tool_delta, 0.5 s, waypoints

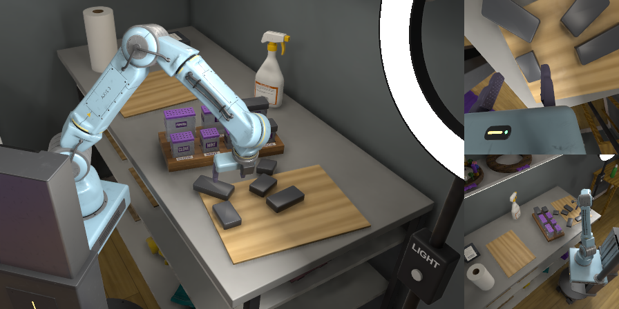R 49 800 1006, -7 95 31, 96 -2 27, 67. Base. Camera 936, 2 59 81, 100 -3 0

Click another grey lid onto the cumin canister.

R452486560508503482500 B500500500
